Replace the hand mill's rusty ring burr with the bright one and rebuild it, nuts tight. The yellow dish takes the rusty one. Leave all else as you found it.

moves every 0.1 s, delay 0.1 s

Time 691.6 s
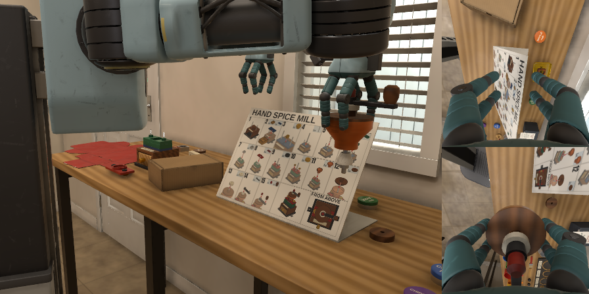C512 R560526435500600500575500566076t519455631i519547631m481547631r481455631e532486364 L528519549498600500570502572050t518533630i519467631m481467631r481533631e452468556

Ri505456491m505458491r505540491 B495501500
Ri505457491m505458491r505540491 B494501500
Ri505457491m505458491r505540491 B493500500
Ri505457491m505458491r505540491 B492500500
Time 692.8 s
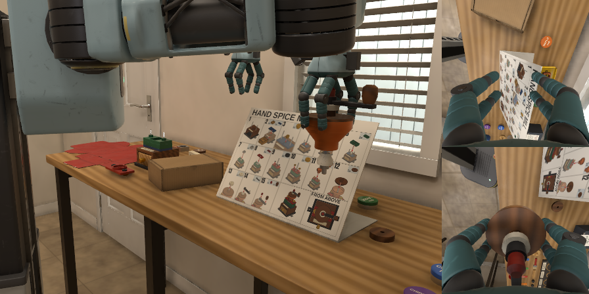C512 R549526432500600500575500566076t519455631i519547631m481547631r481455631e522486362 L517519547498600500569502572050t518533630i519467631m481467631r481533631e441468553

Ri505457491m505458491r505540491 B489501500
Ri505457491m505458491r505540491 B489501500
Ri505456491m505458491r505540491 B490501500
Ri505456491m505458491r505540491 B491500500
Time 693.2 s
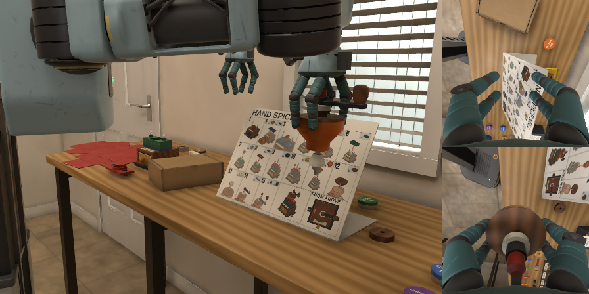C512 R544526431500600500575500566076t519455631i519547631m481547631r481455631e518486361 L512519546498600500569502572050t518533630i519467631m481467631r481533631e437468552

Ri505457491m505458491r505540491 B491501500
Ri505457491m505458491r505540491 B492501500
Ri505457491m505458491r505540491 B493501500
Ri505456491m505458491r505540491 B494500500
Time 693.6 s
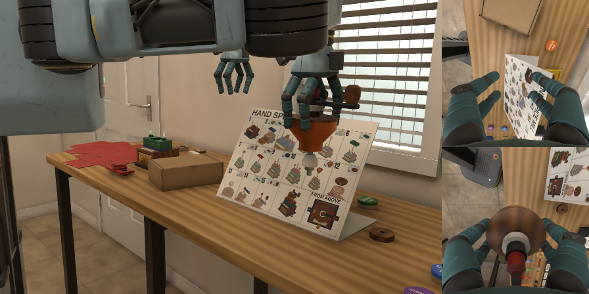C512 R541526430500600500575500566076t519455631i519547631m481547631r481455631e514486360 L509519545498600500569502572050t518533630i519467631m481467631r481533631e433468551

Ri505456491m505458491r505540491 B494500500
Ri505457491m505458491r505540491 B495500500
Ri505457491m505458491r505540491
Ri505457491m505458491r505540491 B498500500
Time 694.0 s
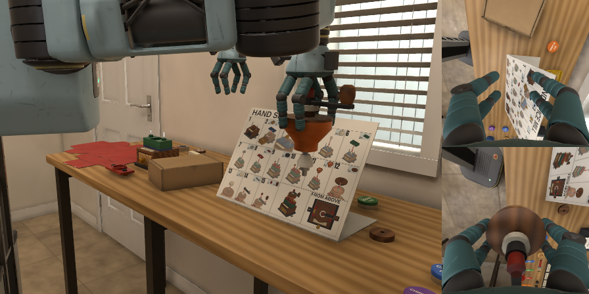C512 R539526430500600500575500566076t519455631i519547631m481547631r481455631e512486359 L507519544498600500569502572050t518533630i519467631m481467631r481533631e431468550

Ri505456491m505458491r505540491 B499501500
Ri505456491m505458491r505540491 B497507500
Ri505457491m505458491r505540491 B493519500
Ri505457491m505458491r505540491 B486532500
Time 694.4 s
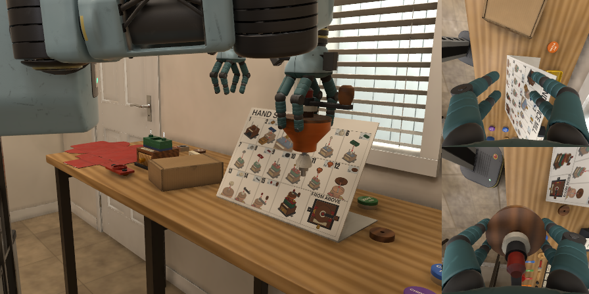C512 R538526431499600500575500566076t519455631i519547631m481547631r481455631e510486362 L506519545497600500569502572050t518533630i519467631m481467631r481533631e429468553

Ri505457491m505458491r505540491 B481543500
Ri505456491m505458491r505540491 B478551500
Ri505456491m505458491r505540491 B477555500
Ri505457491m505458491r505540491 B478554500
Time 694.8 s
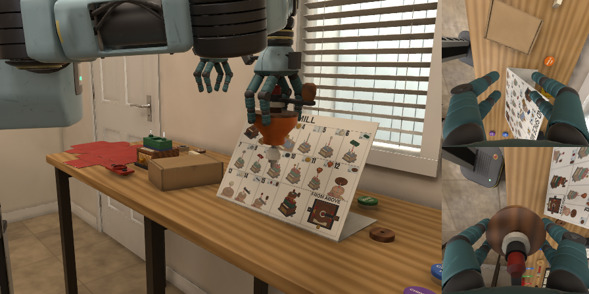C512 R522525449500600500575500567076t519455631i519547631m481547631r481455631e495486378 L489519563498600500569502572050t518533630i519467631m481467631r481533631e414468569

Ri505457491m505458491r505540491 B479550500
Ri505457491m505458491r505540491 B482542500
Ri505456491m505458491r505540491 B487531499
Ri505456491m505458491r505540491 B493517500
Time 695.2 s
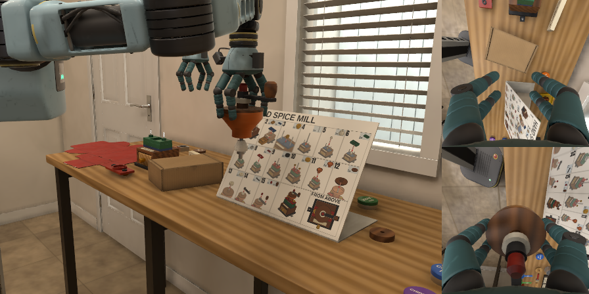C512 R509525464500600500575500566076t519455631i519547631m481547631r481455631e482486393 L477519579498600499569502572050t518533630i519467631m481467631r481533631e402468584

Ri505457491m505458491r505540491 B498507500
Ri505457491m505458491r505540491 B500506500
Ri505457491m505458491r505540491 B501512500
Ri505456491m505458491r505540491 B502521500
